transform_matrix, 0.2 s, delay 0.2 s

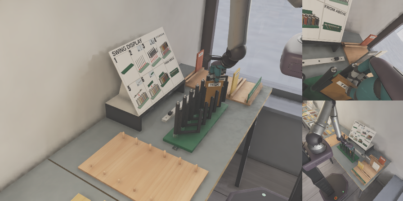R 417 -2 164, 3 -4 -100, 68 -73 5, 3, tips 15 37 124, 24 55 126, 7 55 126, -10 43 56, -22 42 51. Base. Camera 31 1121 773, 47 -71 -53, -83 -56 1
matrix: 0.729 0.683 0.033 0.417 0.684 -0.728 -0.038 -0.002 -0.002 0.050 -0.999 0.164; gripper: 0.003; thumb: 0.015 0.037 0.124; index: 0.024 0.055 0.126; middle: 0.007 0.055 0.126; ring: -0.010 0.043 0.056; little: -0.022 0.042 0.051
base: 0.000 0.000 0.000

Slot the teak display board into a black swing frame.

matrix: 0.729 0.684 0.032 0.418 0.685 -0.728 -0.037 -0.002 -0.002 0.049 -0.999 0.163; gripper: 0.018; thumb: 0.015 0.030 0.124; index: 0.024 0.063 0.125; middle: 0.007 0.064 0.125; ring: -0.010 0.041 0.059; little: -0.022 0.040 0.053
